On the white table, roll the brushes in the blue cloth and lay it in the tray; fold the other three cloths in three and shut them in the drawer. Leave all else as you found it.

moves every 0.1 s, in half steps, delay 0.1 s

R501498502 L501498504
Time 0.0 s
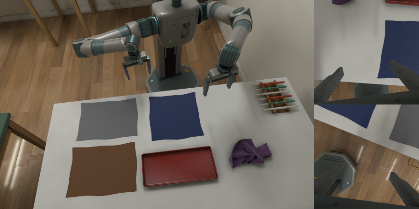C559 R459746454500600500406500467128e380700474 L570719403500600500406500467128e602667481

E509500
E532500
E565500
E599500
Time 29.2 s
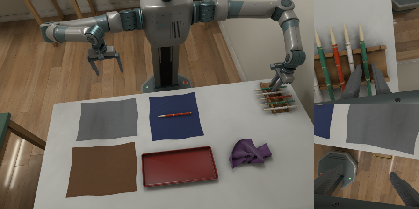C559 R422715437500600500401500488128e348670473 L669761434500600500488500599027e672683518

hold
hold
hold
L497498501
hold
L496498500
L497496501
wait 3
L499498502500500500481
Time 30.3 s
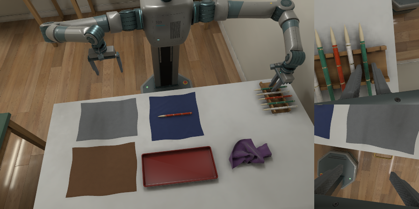C559 R422715437500600500401500488128e348670473 L668761434500600500488500599027e672683518

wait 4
L499498502500500500497
L499498502500500500504
hold
hold
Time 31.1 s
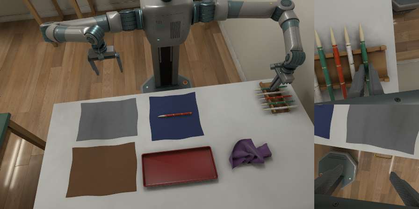C559 R421715437500600500401500488128e348670473 L668761434500600500488500599011e672683518

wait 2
L497490501
L497482501
L497472501
L499468502
L499464504
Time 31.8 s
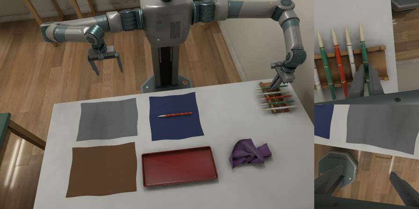C559 R422716437500600500401500488128e348670473 L668759434500600500488500599011e672683518

L497464503
L484462498
L466460493
L437460485
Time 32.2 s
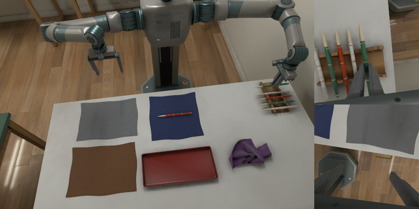C559 R422715437500600500401500488128e348670473 L666752433500600500488500599011e672682518

L411460479
L391466476e493476454
L386472473e490474444
L385482475e489476442
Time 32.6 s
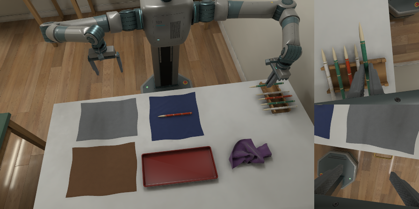C559 R422715437500600500401500488128e348670473 L654748430500600500488500599011e671680515

L386490473e487480436
L386496473e483476431
L385498471
L381498469
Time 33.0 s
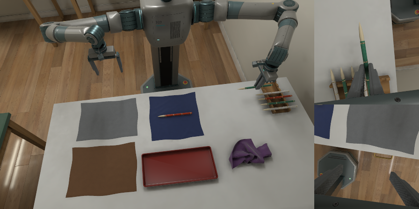C559 R421716437500600500401500488128e348670473 L633746425500600500488500599011e669675502

L376498470
L371500467
L369500467e457478399
L367500466e449474396
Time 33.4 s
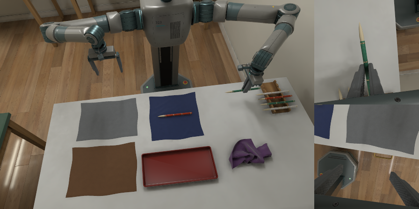C559 R421716437500600500401500488128e348670473 L613746419500600500488500599011e663672488

L365500465e442474393
L365502465e436476392
L365502465499502502500
L368502464
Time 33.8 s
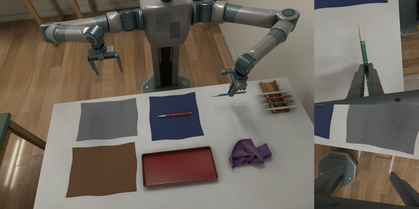C559 R421716437500600500401500488128e348670473 L592747413500600500488500599011e654667470

L368502464
L370502465e411488400
L371502467
L375502469
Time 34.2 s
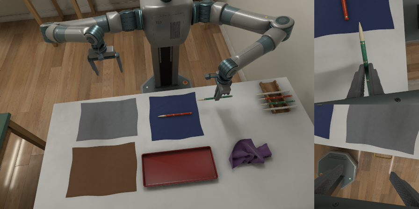C559 R421716437500600500401500488128e348670473 L571747407500600500489500599011e640665454

L378502470
L383504470
L386504472e407496432
L392506474500502500500
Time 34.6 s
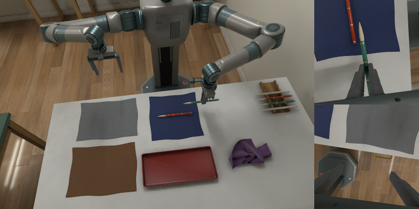C559 R421716437500600500401500488128e348670473 L552748402500600500489500599011e625665442

L398504476
L407506480
L412506482
L418512484
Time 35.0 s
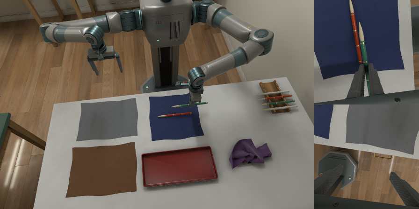C559 R421716437500600500401500488128e348670473 L538749399501600501490499599011e614665435

L420518485e427512466
L424528486
L429536489
L441540491
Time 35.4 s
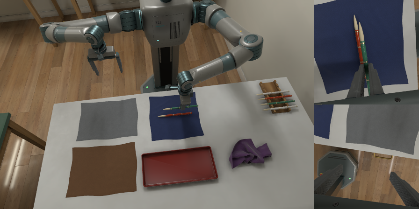C559 R421716437500600500401500488128e348670473 L523753396501600501490499599011e600668428

L457540494
L475536498
L487530499
L495526502
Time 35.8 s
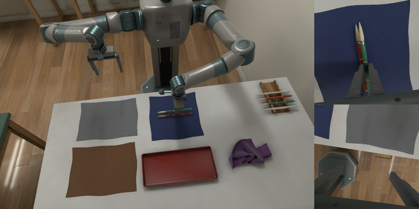C559 R421716437500600500401500488128e348670473 L518760394500600501490499599011e594672426

L497520501
L499512502
hold
hold
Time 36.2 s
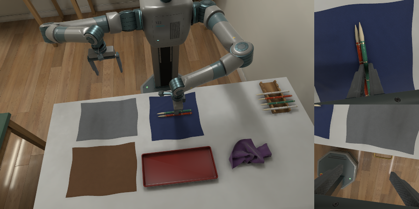C559 R421716437500600500401500488128e348670473 L517762394500600501490499599011e594674425

hold
hold
hold
L503498503
L505498504
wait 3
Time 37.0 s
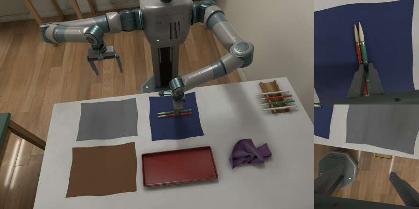C559 R421716437500600500401500488128e348670473 L517763395500600500490500599011e594674425

hold
L502498501499500502510
L502498501499500502507
hold
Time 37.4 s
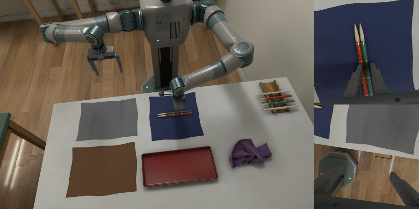C559 R421716437500600500401500488128e348670473 L517762395500600500490500599018e594674425

hold
hold
hold
L503490503
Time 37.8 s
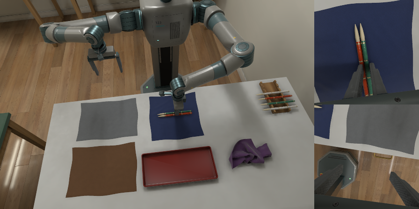C559 R421716437500600500401500488128e348670473 L517762395499600500490500599018e595674425

L505480504
L506470502
L507464503498500499503e503476503
L516460504e512474507
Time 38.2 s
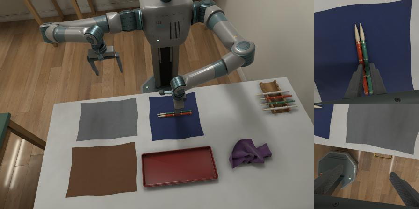C559 R421716437500600500401500488128e348670473 L518759395500600500490500599022e595672426

L530458506e523472512
L548456509500500500503e540474518
L565456509500500500505e555474524
L580460511e566480529
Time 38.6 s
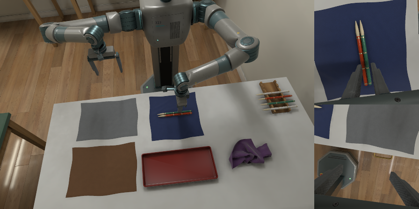C559 R421716437500600500401500488128e348670473 L524752395500600499490501599026e601667429

L587468514e571484533
L591478515e574490536
L593486516e575496539
L598492518e578500542
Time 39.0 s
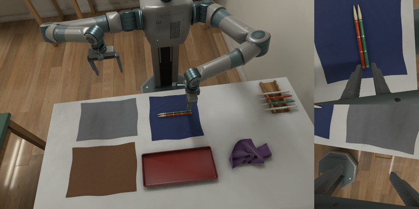C559 R421716437500600500401500488128e348670473 L538748397500600499490501599026e613665435

L604492520e582502548
L611494523e584504553
L619494526e588504561
L624494530e591506569
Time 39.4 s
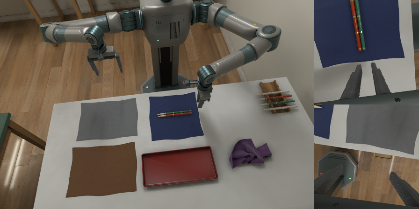C559 R421716437500600500401500488128e348670473 L555748400500600499490501599026e627665443

L629494533e590510575
L633496534e588510581
L637496534503498499500e588512587
L639496534e584512592
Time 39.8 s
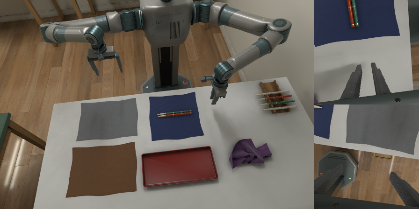C559 R421716437500600500401500488128e348670473 L576747405500600500490500599026e643666457

L641496535e580514597
L640496537e574516599
L640496537e569518601
L640496537e562522598
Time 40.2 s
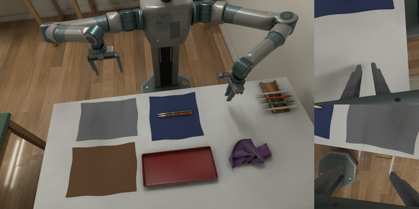C559 R421716437500600500401500488128e348670473 L595747410499600500489500599026e653668469

L638498536e556520598
L635498535498498499500e547522592
L633498534e540522587
L629498533e534518583
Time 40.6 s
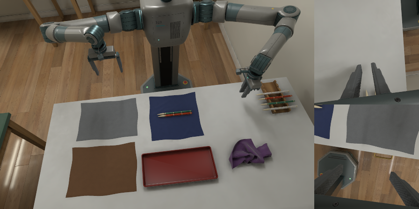C559 R421716437500600500401500488128e348670473 L617746415499600500489500599026e662671485

L625498531
L620498529
L614498528
L606498525
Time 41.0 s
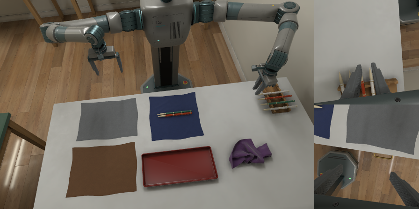C559 R421716437500600500401500488128e348671473 L639746420499600499488500599026e668675501

L601500521
L596504519
L594512518
L590522517
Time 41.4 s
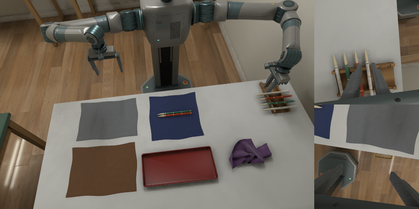C559 R421715437500600500401500488128e348671473 L655747423499600500488500599026e670678507

L585532515e504510512
L571538511501500498500e501504507
L552540510
L532538506
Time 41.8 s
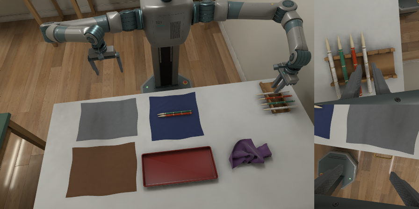C559 R422715437500600500401500488128e348670473 L667753425499600500488500599026e671679510

L516534504
L506530502
L501528503
L501524503
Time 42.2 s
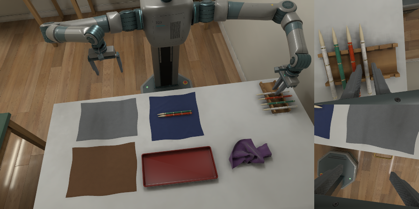C559 R422716437500600500401500488128e348670473 L670758425500600500488500599026e671681510

L499520502
L499512502
hold
L499500502
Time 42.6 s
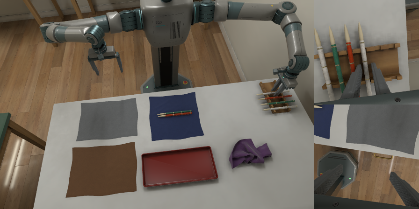C559 R422715437500600500401500488128e348670473 L670761425500600500488500599026e671681509

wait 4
L497498501
hold
hold
L497496501500500500482
hold
hold
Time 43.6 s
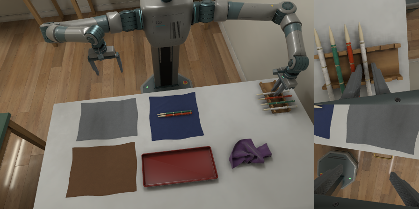C559 R422715437500600500401500488128e348670473 L670761425500600500488500599012e671681509

hold
hold
L499498502500500500496
L499498502500500500504
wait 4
L497490501
L499482502
L499472502
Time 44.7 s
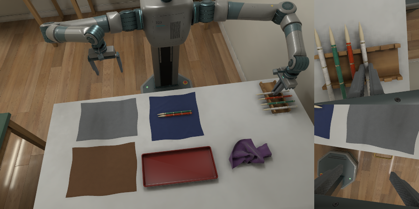C559 R422715437500600500401500488128e348670473 L669761425500600500488500599011e671681509

L499468502
L497464501
L496462500
L483462500
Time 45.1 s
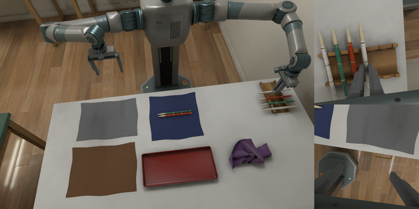C559 R422715437500600500401500488128e348670473 L669756425500600500488500599011e671680510

L465462497
L437460492
L410460488
L392464485e492480467
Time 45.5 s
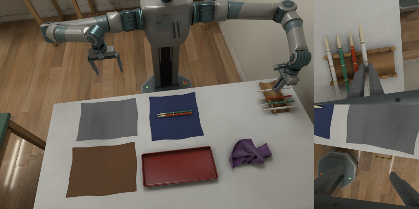C559 R422715437500600500401500488128e348670473 L663750424500600500488500599011e670679508

L384472483e489478457
L383482481e487478452
L386490482e486482449
L385496482e482480443
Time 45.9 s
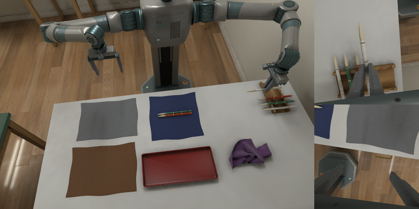C559 R421716437500600500401500488128e348670473 L645746421500600500488500599011e669675502

L383498481
L378498481
L375498480
L371500478
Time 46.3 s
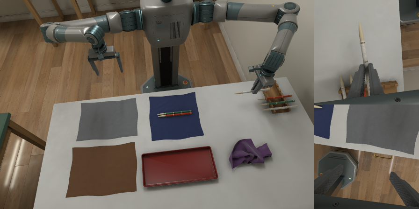C559 R421716437500600500401500488128e348671473 L627746417500600500488500599011e665672491

L369500477e460480413
L366500479e453478408
L364500478499502502500e447480406
L364502478e440482403
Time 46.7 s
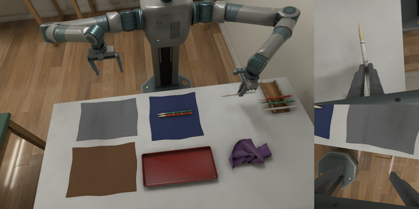C559 R421715437500600500401500488128e348670473 L606746413501600500488500599011e658669477

L365502476e434482402
L365502476
L364502478
L366502479
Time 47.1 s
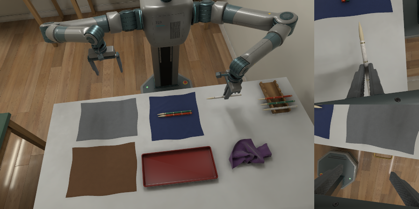C559 R421716437500600500401500488128e348670473 L584747409500600500489500599011e647666462

L369502477e415488412
L373502477
L377504479
L381504480499502502500
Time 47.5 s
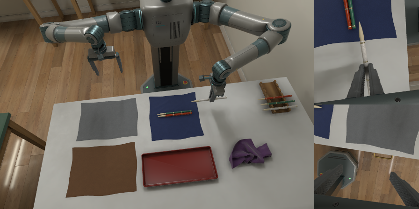C559 R421716437500600500401500488128e348670473 L566747406500600500489500599011e637665451

L386504482
L392504485e410500440
L398504485
L405506485
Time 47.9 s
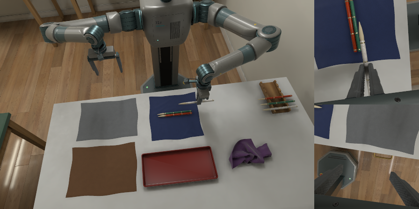C559 R421716437500600500401500488128e348670473 L545749402500600501490499599011e619665437

L413506486
L416512488
L420518489
L424530491e427518466
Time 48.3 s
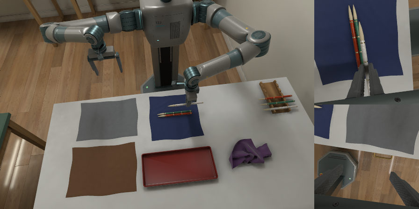C559 R421716437500600500401500488128e348670473 L531750400500600501490499599011e606666431

L429536493
L442540494
L457540495
L473536498
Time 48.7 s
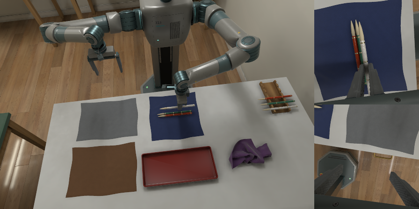C559 R421716437500600500401500488128e348670473 L520756398500600501490499599011e597670427

L486530498
L495524502
L499520502
hold
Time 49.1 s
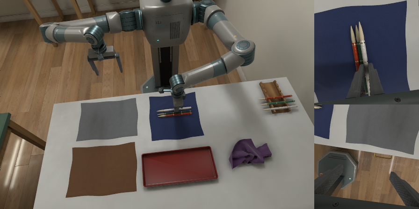C559 R421716437500600500401500488128e348670473 L517761398500600500490500599011e595673426

hold
hold
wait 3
L503500503
hold
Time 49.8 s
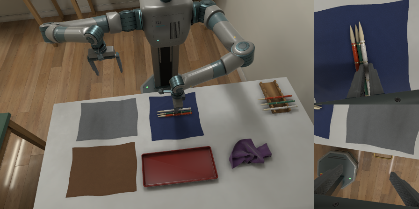C559 R421716437500600500401500488128e348670473 L517762398500600500490500599011e595673426

hold
L504498501500500500510
L504498501500500500507
hold
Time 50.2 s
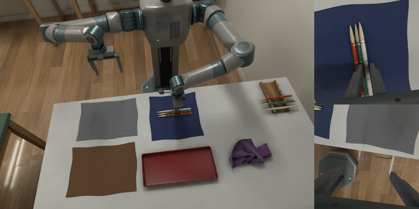C559 R421716437500600500401500488128e348670473 L517763398500600500490500599018e595674426

hold
L501498503
hold
hold
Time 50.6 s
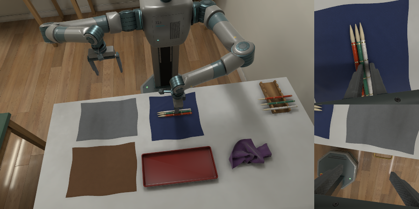C559 R421716437500600500401500488128e348670473 L517763398500600500490500599018e595674426

L503488503
L504480501
L506470502
L507464503498500499503
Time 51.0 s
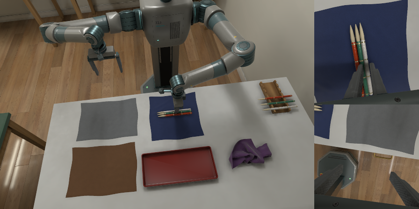C559 R421716437500600500401500488128e348670473 L517760398500600500490500599018e595672426

L517460505498500499503
L530458506e525472512
L548456509500500500503e540472518
L565456509500500500505e554468526
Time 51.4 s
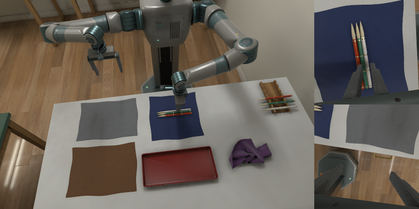C559 R421716437500600500401500488128e348670473 L521754398500600499490501599024e599668428

L579460512
L585468513
L589478514
L594486514
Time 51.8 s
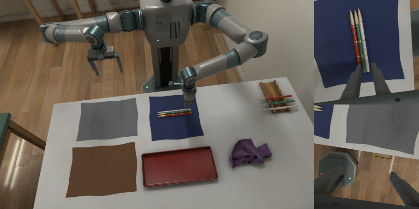C559 R421716437500600500401500488128e348670473 L534749400500600499490501599026e611664433

L600490514
L606492515e580502547
L613494515e585498556
L619494515
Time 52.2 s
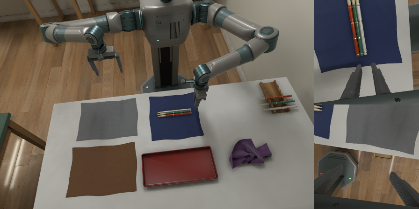C559 R421716437500600500401500488128e348670473 L550748402500600499490501599026e624664441

L624494518
L631496518
L634496520
L639496519e583510583
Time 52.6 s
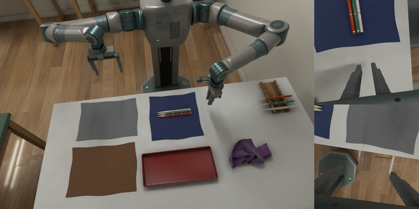C559 R421716437500600500401500488128e348670473 L570747404500600499490501599026e639666453

L641496520501498498500e578510585
L643496521e573510587
L643496519e568516588
L643496519e562516587
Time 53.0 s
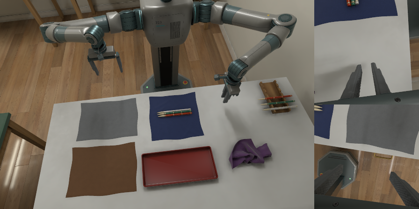C559 R421716437500600500401500488128e348670473 L593747407500600500489500599026e652668467

L643498519e556520585
L641498520e548518580
L639496519500498500500e542516577
L634496520
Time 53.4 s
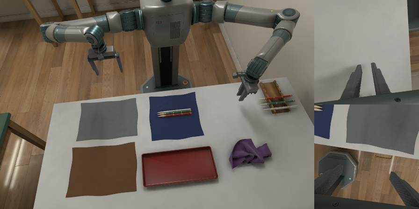C559 R421716437500600500401500488128e348670473 L615746409500600500489500599026e661671481

L631496518
L626498518
L621498516
L616498517
